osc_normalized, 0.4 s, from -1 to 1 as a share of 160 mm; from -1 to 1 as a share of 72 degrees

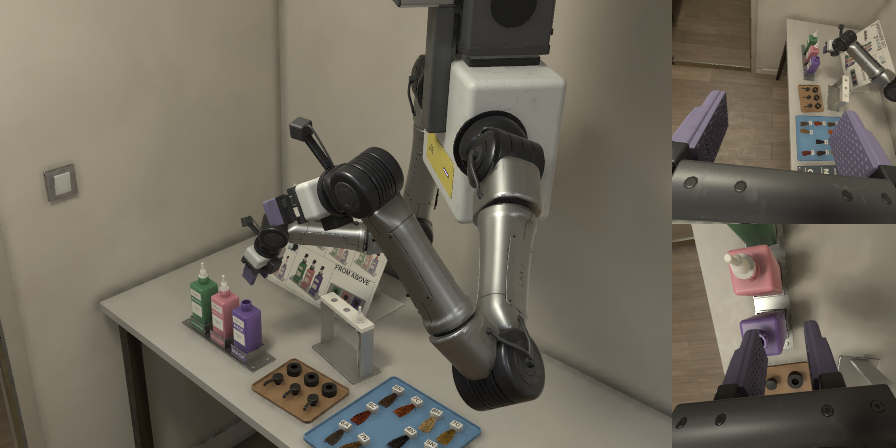R 449 -360 231, 29 -33 -90, -76 -65 0, 36. L 389 354 779, 43 -75 -51, -86 -51 3, 94. Base. Camera 480 1437 1313, -12 -88 -46, -99 12 1

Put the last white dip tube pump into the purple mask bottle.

[-0.602, 0.297, 0.069, -0.001, -0.002, -0.135, 0.23, 0.000, 0.000, 0.000, 0.000, 0.000, 0.000, -1.00, 0.000, 0.000, 0.000]
